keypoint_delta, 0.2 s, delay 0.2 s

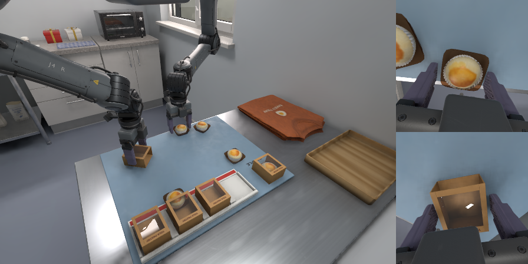R -214 480 524, 0 100 0, -17 0 -99, 84. L -74 498 709, 1 100 0, -88 0 -47, 74. Base. Camera 532, 1 59 80, 100 -1 0

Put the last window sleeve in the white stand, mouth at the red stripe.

R499504500498500482504500518 L499501500515499509485499492 B500500500
